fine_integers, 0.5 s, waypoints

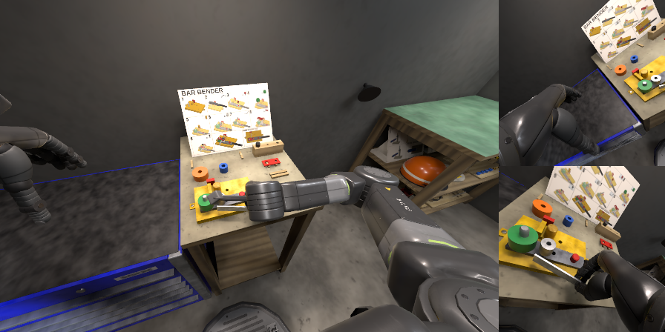R 383 -124 58, 4 4 -100, 95 -31 3, 0, tips 15 40 124, 24 53 126, 6 53 125, -10 43 56, -22 42 51. L 362 219 301, 0 -1 -100, -100 0 0, 96, tips 15 13 123, 21 -106 124, 4 -106 125, -12 -107 121, -28 -103 103. Base. Head -17 40. Camera 96 -25 519, 70 -23 -68, -29 -96 1
38341,-12393,5843,-25340,-18462,-886,0,1484,3970,12401,2396,5329,12558,631,5345,12515,-1003,4251,5580,-2205,4168,5068,36203,21873,30143,22202,-22198,126,9600,1462,1255,12270,2094,-10553,12417,365,-10577,12483,-1243,-10677,12118,-2768,-10320,10287,0,0,0,-2996,7004

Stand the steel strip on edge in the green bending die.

33097,-8656,6131,-29702,-10646,-893,0,1701,5824,11658,2124,4373,12137,543,4378,12029,-1049,4200,5639,-2174,4167,5057,36233,21932,30142,22196,-22196,127,9600,1467,1262,12268,2089,-10569,12411,371,-10595,12481,-1236,-10614,12161,-2802,-10440,10189,-3,0,-1,-2998,7001
